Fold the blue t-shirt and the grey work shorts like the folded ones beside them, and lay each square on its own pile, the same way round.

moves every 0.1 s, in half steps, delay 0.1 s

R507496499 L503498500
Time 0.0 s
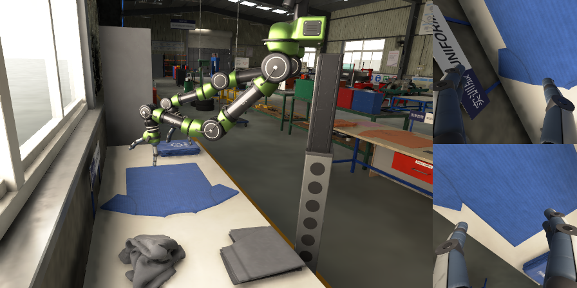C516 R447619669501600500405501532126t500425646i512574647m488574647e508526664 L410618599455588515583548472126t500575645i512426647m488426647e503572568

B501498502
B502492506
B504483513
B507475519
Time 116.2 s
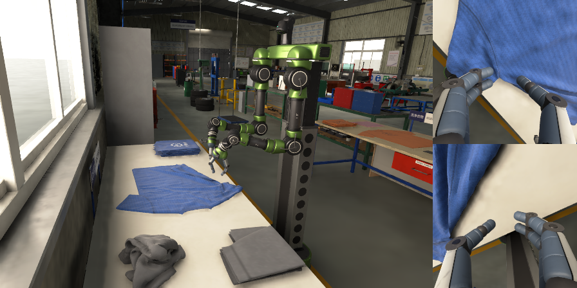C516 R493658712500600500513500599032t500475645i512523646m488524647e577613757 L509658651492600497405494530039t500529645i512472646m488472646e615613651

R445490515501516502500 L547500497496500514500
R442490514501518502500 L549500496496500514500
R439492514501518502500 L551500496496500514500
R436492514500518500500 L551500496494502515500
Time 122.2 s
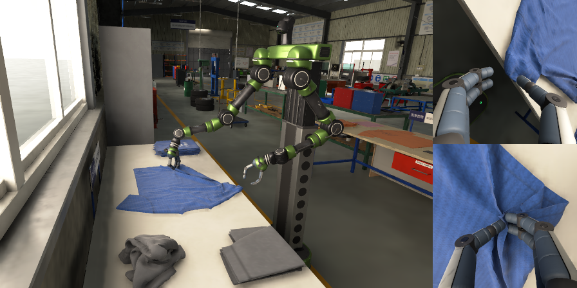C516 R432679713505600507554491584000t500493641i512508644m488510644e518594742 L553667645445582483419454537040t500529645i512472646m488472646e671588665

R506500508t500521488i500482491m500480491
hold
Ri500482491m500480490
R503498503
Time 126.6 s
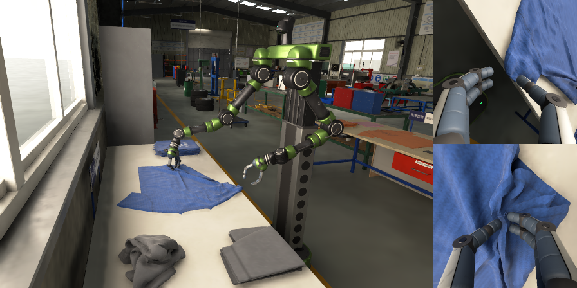C516 R432679712505600508554491584018t500482646i512516647m488517646e518593742 L553667645445582483419454537040t500529645i512472646m488472646e671588665

R495500491t500495500i500508500m500504500
R495498491t500496500i500507500m500503500
R495498491t500494500i500507500m500503500
R495498491i500503500
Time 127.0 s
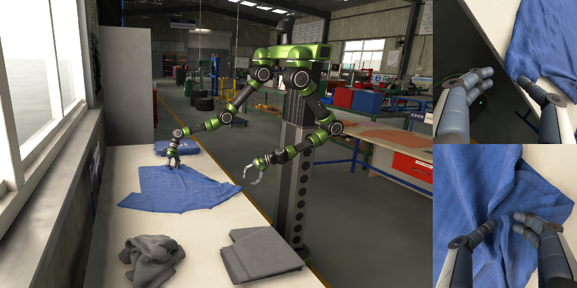C516 R431679711505600507554491584029t500477646i512525647m488521647e516591741 L553667645445582483419454537040t500529645i512472646m488472646e671588665

Rt500496500i500499500
Rm500501500
R503488500498500501500t500503499m500497499
R504476505497500503500t500509498i500495499m500494499
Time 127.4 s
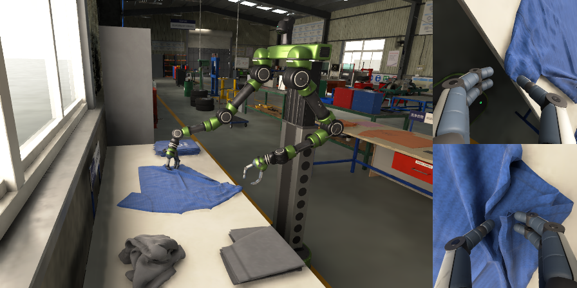C516 R430679710505600507554491584032t500474645i512524646m488522647e515591741 L553667645445582483419454537040t500529645i512472646m488472646e671588665

R506462508494500505500t500513496i500492497m500490497
R507450512494500505500t500511497i500492498
R509444514491500505500t500494502i500503501m500506501
R509442514491500505500
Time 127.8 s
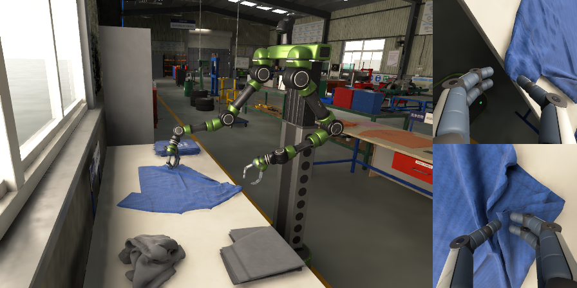C516 R431673711503600505554495584012t500486642i512517644m488514644e520594743 L553667645445582483419454537040t500529645i512472646m488472646e671588665

R509448514493500504500
R509456511495500504500
R506470508497500503500
hold
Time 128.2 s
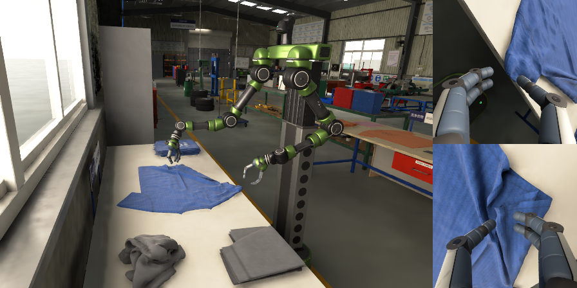C516 R432665713500600501554500584030t500476645i512523646m488523646e525599745 L553667645445582483419454537040t500529645i512472646m488472646e671588665

R503492500
hold
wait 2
R503502500t500503500i500497500m500497500
R503508500t500507498i500495499m500495499
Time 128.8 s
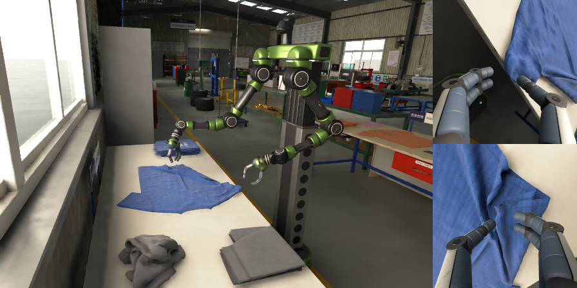C516 R432664713500600500554500584030t500476645i512523646m488523646e526599746 L553667645445582483419454537040t500529645i512472646m488472646e671588665

R504518499t500503500i500498500m500498500
R506526498t500508497i500494498m500494498
R506532495t500517494i500487496m500487496
R509538495t500503500i500498500m500498500
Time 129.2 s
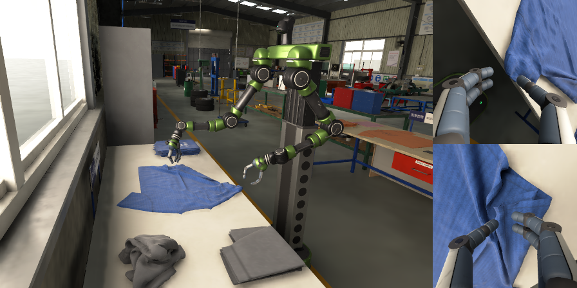C516 R432667713500600500555500584017t500484643i512517645m488517645e526599745 L553667645445582483419454537040t500529645i512472646m488472646e671588665

R509540495t500492503i500504502m500505502
R509542495
R509538495
R509534495
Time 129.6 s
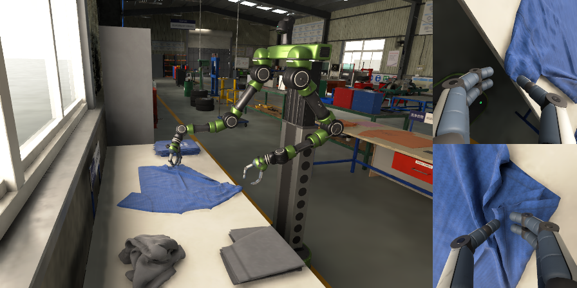C516 R433673712500600500554500584019t500482645i512517646m488518646e525599745 L553667645445582483419454537040t500529645i512472646m488472646e671588665

R507528496
R506520498
R504512499i500501500
R503506500
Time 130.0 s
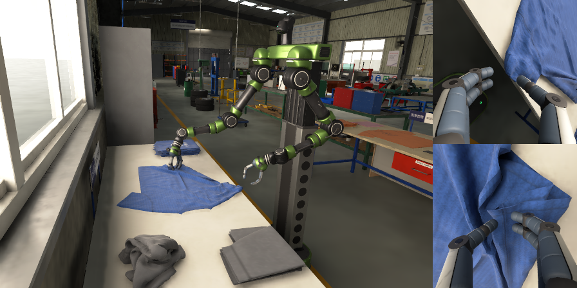C516 R434678711500600500554500584023t500479645i512519646m488519646e525598745 L553667645445582483419454537040t500529645i512472646m488472646e671588665

hold
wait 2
Rt500501500i500499500m500499500
R504498505t500507498i500495499m500495499
Rt500518492i500486495m500486495
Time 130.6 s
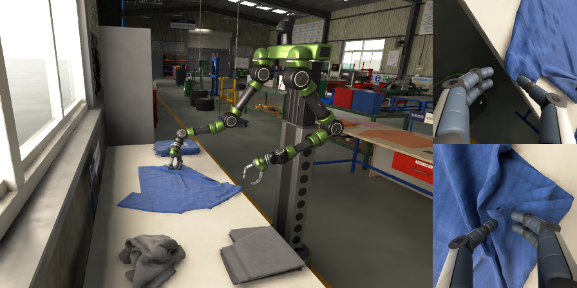C516 R434679711500600500554500584022t500480645i512519646m488519646e525598745 L553667645445582483419454537040t500529645i512472646m488472646e671588665

R505500506t500527486i500478491m500478491
R505500506t500525487i500479491m500479491
R505498506t500516492i500486494m500486494
R505498506t500513494i500488495m500488495
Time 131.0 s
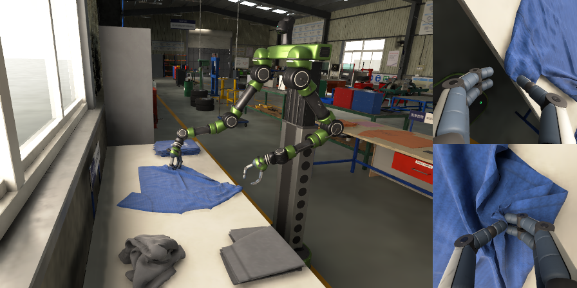C516 R435679712500600500554500584000t500495639i512508643m488508643e526599745 L553667645445582483419454537040t500529645i512472646m488472646e671588665

R505498506t500515492i500486494m500486494
Rt500517491i500484493m500484493
R505498503t500518490
R505498503i500483492m500483492
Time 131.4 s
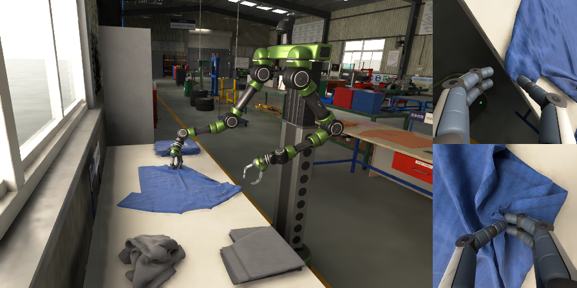C516 R435679713500600500554500584000t500495640i512507643m488508643e526599745 L553667645445582483419454537040t500529645i512472646m488472646e671588665

hold
Rt500519489
hold
Ri500482492m500482492
hold
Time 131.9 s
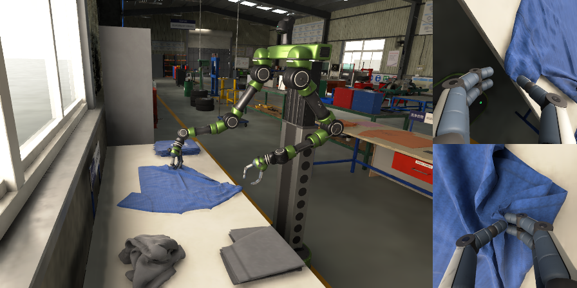C516 R436679713500600500554500584000t500495641i512507644m488507644e527600746 L553667645445582483419454537040t500529645i512472646m488472646e671588665

Ri500482491m500482491
Rt500520488
Ri500482491m500482491
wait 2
R503494503
R505486506
R508478509
R510470512
R511466514
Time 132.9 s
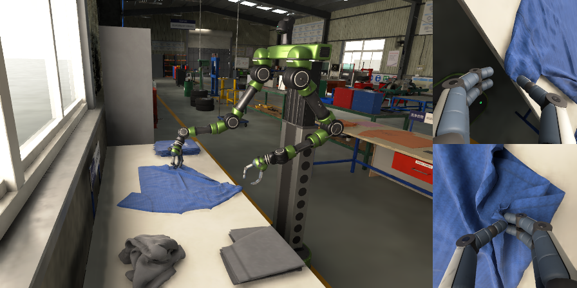C516 R437676714500600500554500584000t500495641i512507644m488507644e529601746 L553667645445582483419454537040t500529645i512472646m488472646e671588665

R511464514
R513468513
R509474511
R506482508
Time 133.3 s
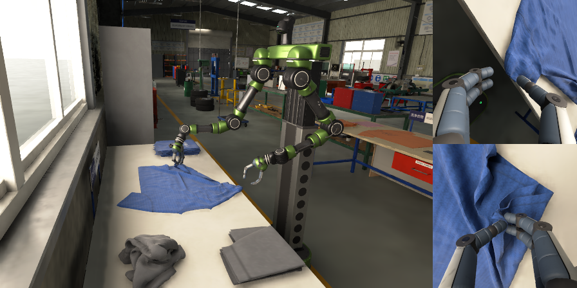C516 R438671716500600500554500584000t500495641i512507644m488507644e532603748 L553667645445582483419454537040t500529645i512472646m488472646e671588665

hold
hold
hold
R503498500
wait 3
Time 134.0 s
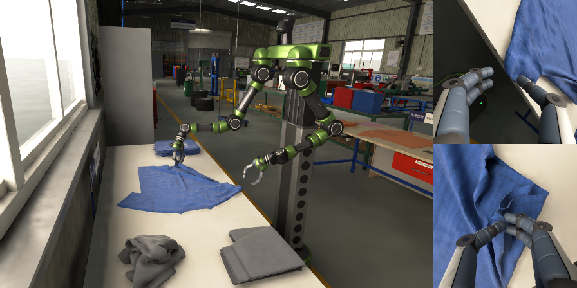C516 R438670717500600500554500584000t500495641i512507644m488507644e532603748 L553667645445582483419454537040t500529645i512472646m488472646e671588665

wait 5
R508490506500502500500
R513480513500504500500
R520472518500506500500
R522468521500506500500
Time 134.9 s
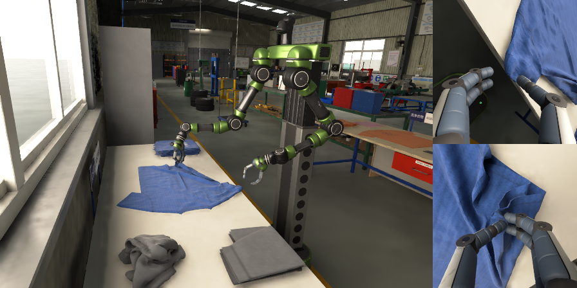C516 R439668718500600500555500583000t500495641i512507644m488507644e533603748 L553667645445582483419454537040t500529645i512472646m488472646e671588665

R528468524500508500500
R529468526500508500500
R531468529500508500500
R534472532500508500500
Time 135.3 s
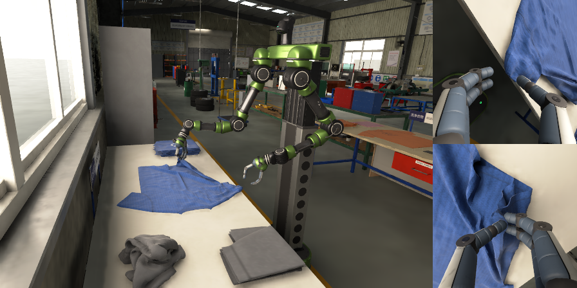C516 R444663722500600500559500581000t500495641i512507644m488507644e540606750 L553667645445582483419454537040t500529645i512472646m488472646e671588665

R538478534500508500500
R539484535500510500500
R542492538500510500500
R544498541500510500500
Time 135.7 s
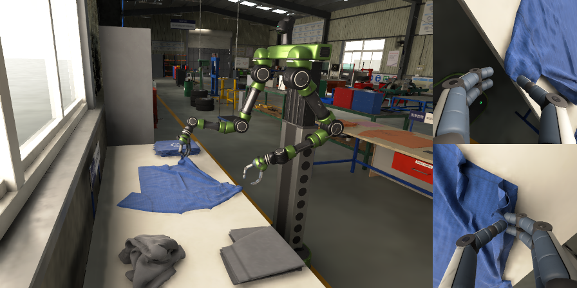C516 R449660727500600500563500578000t500495641i512507644m488507644e545608752 L553667645445582483419454537040t500529645i512472646m488472646e671588665

R547506542500510500500
R548510543500510500500
R548514543500512500500
R550518542500512500500
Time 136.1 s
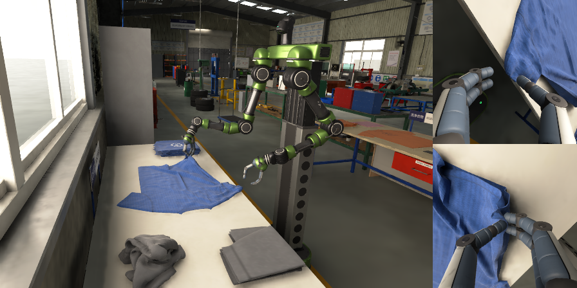C516 R457662734500600500567501574000t500495641i512507644m488507644e555611754 L553667645445582483419454537040t500529645i512472646m488472646e671588665

R550520539502510499500
R550522539502510499500
R548522536502510499500
R546524534500510500500
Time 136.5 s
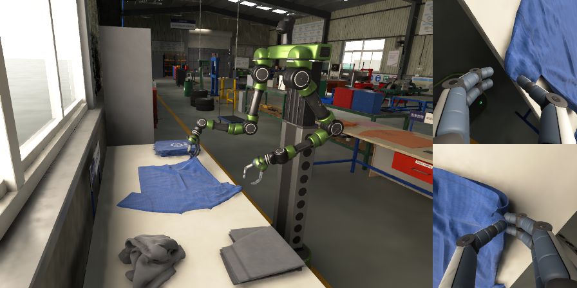C516 R464664740500600500571500570000t500495641i512507644m488507644e561612755 L553667645445582483419454537040t500529645i512472646m488472646e671588665

R544526531500510500500
R541528528500510500500
R539528525500510500500
R538528524500508500500
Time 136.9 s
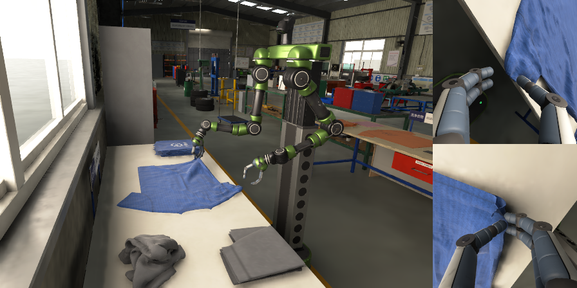C516 R471669745500600500575500566000t500495641i512507644m488507644e571613756 L553667645445582483419454537040t500529645i512472646m488472646e671588665

R535526520500508500500
R532526520
R530524517500506500500
R524522514500506500500
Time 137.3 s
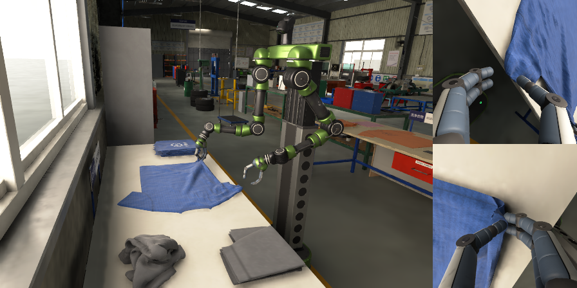C516 R476673748500600500578500563000t500495641i512507644m488507644e575613756 L553667645445582483419454537040t500529645i512472646m488472646e671588665

R518514509
hold
hold
hold
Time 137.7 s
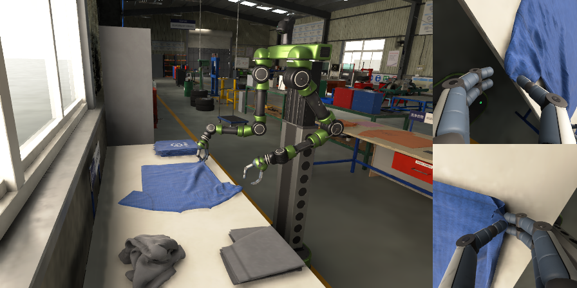C516 R478675749500600500579500561000t500495641i512507644m488507644e578613756 L553667645445582483419454537040t500529645i512472646m488472646e671588665

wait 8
L500504500t500504500i500496500m500496500
L497510500
L496518501
L493524501
